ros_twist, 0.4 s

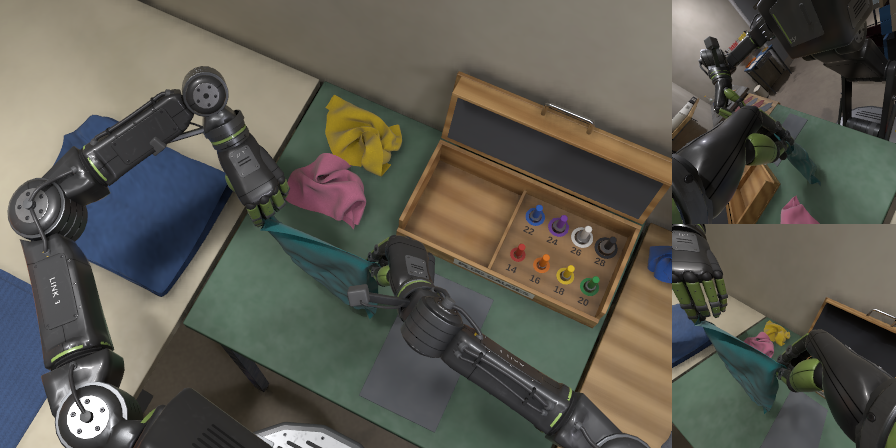R 433 -4 1124, -6 43 -90, 96 26 6, 0, tips 16 47 123, 24 55 126, 5 49 125, -13 47 122, -28 49 110. L 433 204 1123, -10 -17 -98, 50 84 -20, 0, tips 14 -56 120, 24 -57 127, 5 -39 121, -13 -47 122, -27 -49 109. Base. Camera 84 -174 2371, 29 19 -94, 45 -89 -4

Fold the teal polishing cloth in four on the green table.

right_twist: {linear: {x: 0.047, y: -0.005, z: -0.013}, angular: {x: -0.23, y: 0.00, z: 0.10}}
right_gripper: {position: 0.000}
right_thumb: {thumb_x: 0.000, thumb_y: 0.000, thumb_z: 0.000}
right_index: {index_x: 0.000, index_y: 0.000, index_z: 0.000}
right_middle: {middle_x: 0.000, middle_y: 0.000, middle_z: 0.000}
right_ring: {ring_x: 0.000, ring_y: 0.000, ring_z: 0.000}
right_little: {little_x: 0.000, little_y: 0.000, little_z: 0.000}
left_twist: {linear: {x: 0.046, y: 0.009, z: -0.015}, angular: {x: -0.41, y: 0.26, z: -0.08}}
left_gripper: {position: 0.000}
left_thumb: {thumb_x: 0.000, thumb_y: 0.000, thumb_z: 0.000}
left_index: {index_x: 0.000, index_y: 0.000, index_z: 0.000}
left_middle: {middle_x: 0.000, middle_y: 0.000, middle_z: 0.000}
left_ring: {ring_x: 0.000, ring_y: 0.000, ring_z: 0.000}
left_little: {little_x: 0.000, little_y: 0.000, little_z: 0.000}
cmd_vel: {linear: {x: 0.000, y: 0.000}, angular: {z: 0.000}}
